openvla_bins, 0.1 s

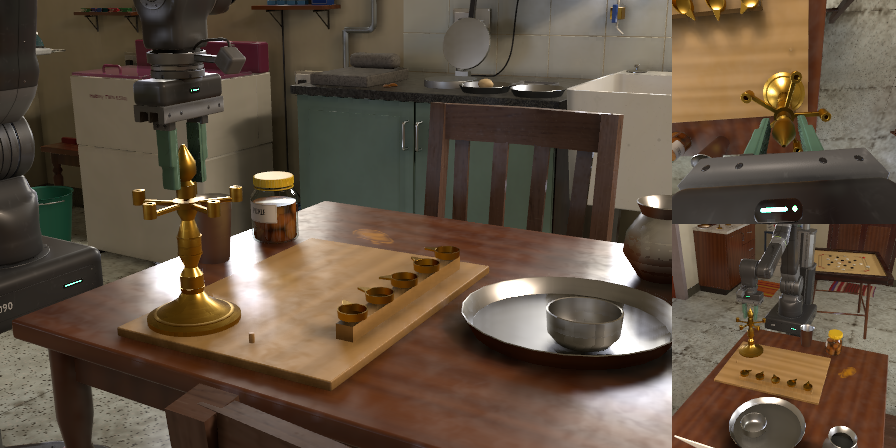R -186 -59 1079, 2 96 27, -51 24 -82, 39. Base. Camera 1181, -2 -96 -27

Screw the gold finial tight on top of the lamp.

128 128 128 127 90 117 90 128 128 128
